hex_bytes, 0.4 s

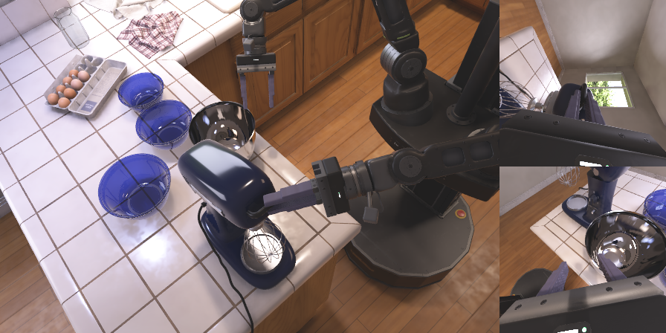R -70 883 789, -2 78 -62, -100 -6 -4, 66. L -32 690 354, -97 17 -16, -21 -94 27, 13. Camera 1078, -9 84 54, 99 11 0

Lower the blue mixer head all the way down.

7B075A71D7E790580666A85663F7E06F3819680FEE
